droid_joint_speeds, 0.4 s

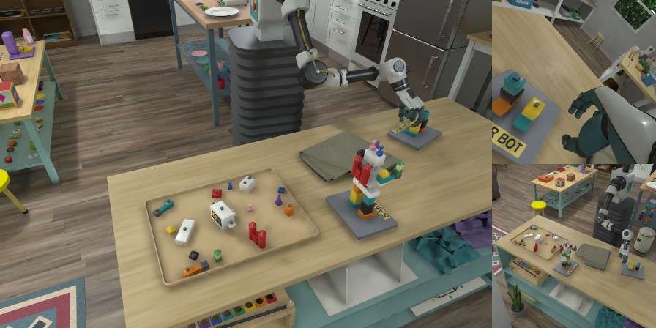R joints 0 39 92 4 -74 67, 414 -541 115, 2 -2 -100, 49 -87 2, 37, tips 15 21 124, 24 73 125, 6 73 125, -10 40 66, -21 39 60. Torso joints 453. Base. Camera -482 -1562 833, 17 77 -62, 98 -22 -1

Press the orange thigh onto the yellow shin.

[-0.50, 0.29, 0.32, 0.26, 0.19, 0.14, 0.61, 0.000, 0.000, 0.000, 0.000, 0.000, 0.000, 0.000, 0.000, 0.000, 0.000, 0.000, 0.000, 0.000, 0.000, 0.000, 0.000, 0.000, 0.000, 0.000]
